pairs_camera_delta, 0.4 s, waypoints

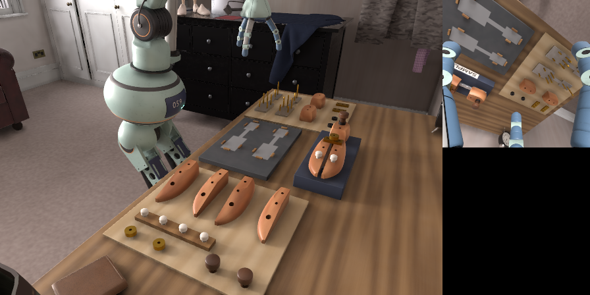R 110 -332 1063, 1 87 49, 43 -45 78, 142, tips 0 -82 147, 71 41 147, -71 41 147. Base. Camera 538, 0 -87 -49

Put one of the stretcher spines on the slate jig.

position x=+3 y=+2 z=-2 rotation rx=+0.2 ry=-0.1 rz=+0.1 | base forward=+75 left=-29 turn_left=-1.9
